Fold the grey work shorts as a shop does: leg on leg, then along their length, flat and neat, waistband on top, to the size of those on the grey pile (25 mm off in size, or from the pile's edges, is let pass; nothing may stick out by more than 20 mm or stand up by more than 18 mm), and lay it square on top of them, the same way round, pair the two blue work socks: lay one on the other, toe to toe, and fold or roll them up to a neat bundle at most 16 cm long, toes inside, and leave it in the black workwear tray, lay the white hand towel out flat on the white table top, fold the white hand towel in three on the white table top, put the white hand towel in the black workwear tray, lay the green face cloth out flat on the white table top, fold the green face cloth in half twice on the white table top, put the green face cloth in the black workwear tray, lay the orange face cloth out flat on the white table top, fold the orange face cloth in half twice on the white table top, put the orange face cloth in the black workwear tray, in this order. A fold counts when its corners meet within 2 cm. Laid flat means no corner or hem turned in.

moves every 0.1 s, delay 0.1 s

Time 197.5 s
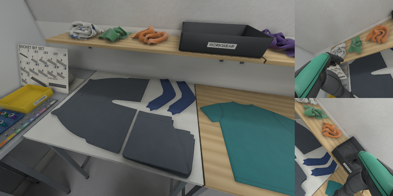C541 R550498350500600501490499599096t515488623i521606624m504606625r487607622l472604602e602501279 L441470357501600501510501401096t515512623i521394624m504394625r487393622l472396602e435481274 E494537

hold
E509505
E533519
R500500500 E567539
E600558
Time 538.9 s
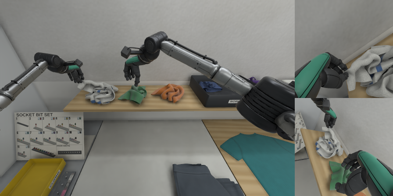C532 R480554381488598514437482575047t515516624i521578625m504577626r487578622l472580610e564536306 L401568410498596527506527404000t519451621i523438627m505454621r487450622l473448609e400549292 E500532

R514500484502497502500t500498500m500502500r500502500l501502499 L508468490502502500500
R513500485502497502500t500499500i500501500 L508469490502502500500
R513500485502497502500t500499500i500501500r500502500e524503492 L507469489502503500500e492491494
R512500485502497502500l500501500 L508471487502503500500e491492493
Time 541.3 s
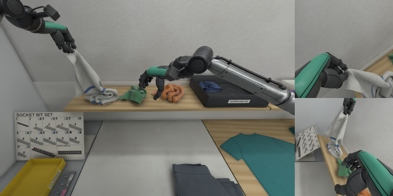C532 R499556358474594522429466561055t515512624i521581625m504582626r487582622l473585609e598546291 L414523389502593538494538408000t519450621i524438627m505454621r487450622l473448609e389539284 E500532

hold
L500499499
hold
hold
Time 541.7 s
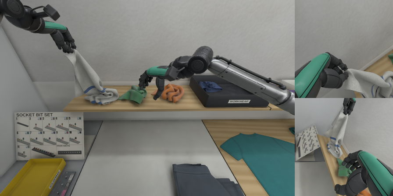C532 R499556358474594522429466561055t515512624i521581625m504582626r487582622l473585609e598546291 L414523388502593538494538408000t519450621i524438627m505454621r487450622l473448609e389539284 E500532

hold
hold
R504501497 L501492491501503500500
R508502495500499500500 L501485483501505499500
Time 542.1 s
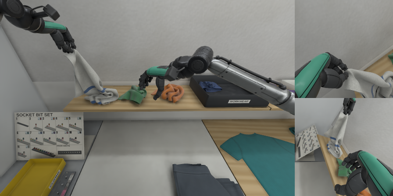C532 R499556358474594522429466561055t515512624i521581625m504583626r487582622l473585609e598546291 L414523388503593538493538408000t519450621i524438627m505454621r487450622l473448609e389539284 E500532

R509503494 L501482479502506499500
R509502493500499500500 L501481479502506500500
R509502494 L501482479502506500500
R508503495500499500500 L501482480502506499500
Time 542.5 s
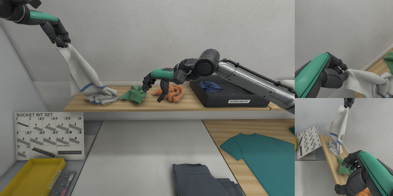C531 R503557355474594522428466560055t515512624i521581625m504583626r487582622l473585609e601547289 L415515380506591540485541410000t519450621i524438627m505454621r487450622l473448609e386538281 E500532

R508503495500499500500 L501483481502506499500
R508503494 L502484480502506499500
R510505493502500499500 L503490476501508500500e491497488
R511507491504501497500 L504496473499511500500e489500484
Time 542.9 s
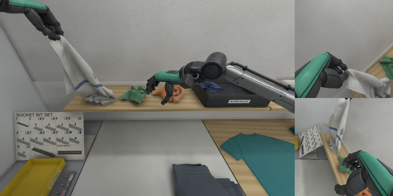C532 R507559353474594522427466560055t515512624i521581625m504583626r487582622l473585609e605547285 L416509371511590542478544413000t519450621i524438627m505454621r487450622l473448609e383538277 E500532

R511508490504502496500 L505498471499512500500
R510509490504502496500 L505500471499512500500
R510508491504502497500 L505500472499511500500
R511508491504501497500 L506500473499511500500
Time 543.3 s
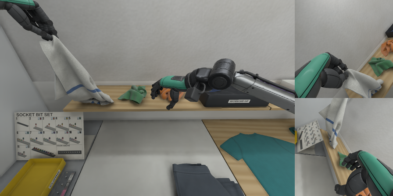C532 R511562349479593529427466559055t515512624i521581625m504583626r487582622l473585609e609547280 L418508358517590539463543418000t519450621i524438627m505454621r487450622l473448609e378538270 E500532

R512508491504501496500 L506499472499512500500
R511509491503501497500 L506500473498513500500i496529488
R510510491502497502500 L510504477498513500500
R510511491501493507500 L515508481498514501500r500501500
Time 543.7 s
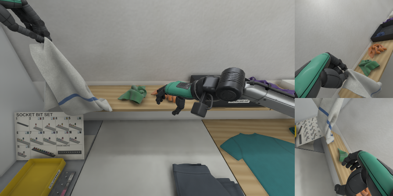C532 R516566346483592534426465558055t515512624i521581625m504583626r487582622l473585609e614548274 L421508346524591535448542425000t518450621i522438627m505454621r487450622l473448609e375539264 E500532

R511511492500491510500 L517511484497515502500
R512512492500490511500 L517511485497515502500t503474484l500501500
R512512493500490511500 L518511484498514502500
R511511492500491510500 L517510484498514502500
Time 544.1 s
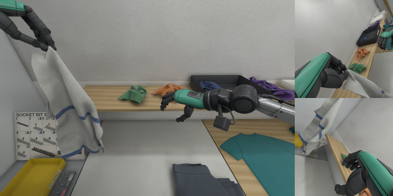C532 R520571342465588531425454547055t515512624i521581625m504583626r487583622l473585609e619548263 L429513339527592526432538437000t517450621i521438627m505454621r487451622l473448609e375540263 E500532

R510511492500491510500 L516510484497515502500
R509512492500491510500 L516511485497515502500
R508514493501492509500 L516513491498513502500
R506515493503493508500 L515514497498512503500
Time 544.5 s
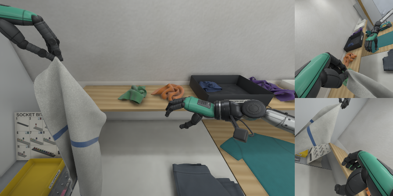C531 R524576338449582526427443537055t515512624i521581625m504583626r487583622l473585609e622549256 L436518332529594518419534452000t517449620i521438627m505454621r487451622l473449609e376542265 E500532

R505516493503493507500 L514515499498512503500
R505516493503494507500 L513514499498511503500
R504515493503494507500 L513514499498511503500e506502510
R504514493503494507500e497516495 L513513498498511503500
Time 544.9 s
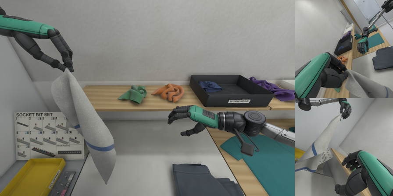C532 R526583335438575524431433528055t515512624i521581625m504583626r487583622l473585609e622554252 L442525331527596510410529466000t517449620i521438627m505454621r487451622l473449609e378545269 E500532

R503509495 L508508498499507502500
hold
R500499500500499500500
L499499500
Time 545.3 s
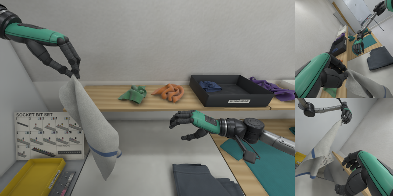C532 R527586333433571523433429523055t515512624i521581625m504583626r487583622l473585609e621558250 L445528330525597507407526474000t517449620i521438627m505454621r487451622l473449609e380546272 E500532

hold
hold
hold
R500500499
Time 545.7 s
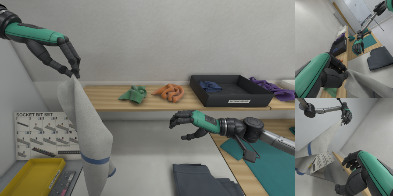C532 R527586334433571523433429523055t515512624i521581625m504583626r487583622l473585609e621558251 L445528331525597507407526474000t517449620i521438627m505454621r487451622l473449609e380546272 E500532

hold
hold
hold
hold
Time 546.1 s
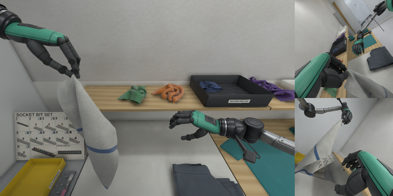C532 R527586333433571523433429523055t515512624i521581625m504583626r487583622l473585609e621558251 L445528331525597507407526473000t517449620i521438627m505454621r487451622l473449609e380546272 E500532

hold
hold
hold
hold
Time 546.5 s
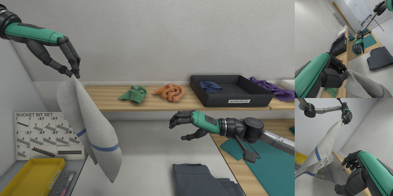C532 R527586333433571523433429523055t515512624i521581625m504583626r487583622l473585609e621558250 L445528331525597507407526473000t517449620i521438627m505454621r487451622l473449609e380546272 E500532

hold
hold
hold
hold
